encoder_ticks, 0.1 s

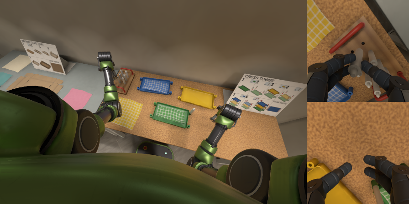R joints 20 -7 124 -9 -78 -167, 437 -370 123, 1 0 -100, -82 57 0, 20, tips 0 -19 145, 12 18 146, -12 18 146. L joints 24 28 86 -11 -80 -162, 611 479 163, -6 -5 -100, 72 68 -8, 8, tips 0 12 144, 12 -12 146, -12 -14 147. Torso joints 709. Base. Camera 96 15 846, 45 10 -89, 22 -97 0
2280,1971,3457,1942,1163,153,20,0,-19,145,12,18,146,-12,18,146,2324,2365,3029,1921,1137,201,8,0,12,144,12,-12,146,-12,-14,147,709,0,0,2048

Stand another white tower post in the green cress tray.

2281,1971,3457,1943,1163,153,20,0,-19,145,12,18,146,-12,18,146,2306,2351,3080,1930,1103,181,0,0,-9,133,12,5,138,-12,5,138,709,0,0,2048
